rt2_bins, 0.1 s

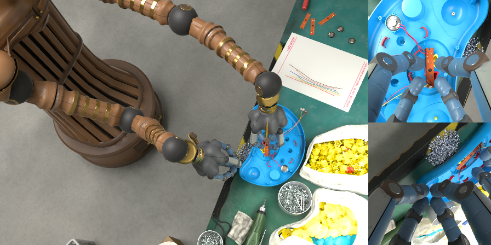R 865 -177 831, 56 24 -79, 79 13 60, 10, tips 0 -15 179, 15 0 179, 0 15 179, -15 0 179. L 947 -51 818, 15 -33 -93, -49 -85 22, 30, tips 0 25 179, 25 0 179, 0 -24 179, -25 0 179. Camera 1021 -472 2180, -26 26 -93, 91 39 -15

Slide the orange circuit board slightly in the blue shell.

0 127 127 129 128 128 130 242 128 128 128 128 128 128 128 128 128 128 128 128 126 131 131 128 128 128 216 128 128 128 128 128 128 128 128 128 128 128 128
